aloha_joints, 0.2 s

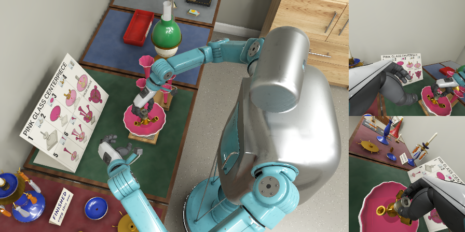R joints 31 43 -38 108 50 -64 4, 462 -188 152, -2 2 -100, 79 61 0, 22, tips 14 26 124, 24 63 126, 6 63 126. L joints 56 41 -48 104 81 -53 46, 496 61 346, -23 -73 -65, -96 29 0, 40, tips 15 -19 125, 24 -74 126, 6 -75 125. Torso joints 407. Base. Camera 307 537 1308, 2 -53 -85, -100 -9 4
[0.985, 0.716, -0.836, 1.811, 1.418, -0.927, 0.805, 0.42, 0.015, -0.019, 0.125, 0.024, -0.074, 0.126, 0.006, -0.075, 0.125, 0.538, 0.753, -0.669, 1.890, 0.876, -1.114, 0.069, 0.22, 0.014, 0.026, 0.124, 0.024, 0.063, 0.126, 0.006, 0.063, 0.126, 0.407, 0.000, 0.000, 0.000]

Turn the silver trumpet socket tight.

[0.985, 0.718, -0.836, 1.814, 1.417, -0.927, 0.808, 0.42, 0.015, -0.019, 0.125, 0.024, -0.075, 0.126, 0.006, -0.075, 0.125, 0.453, 0.658, -0.638, 2.012, 0.461, -1.302, 0.593, 0.07, 0.016, 0.036, 0.122, 0.023, 0.057, 0.124, 0.006, 0.055, 0.123, 0.407, 0.000, 0.000, 0.000]
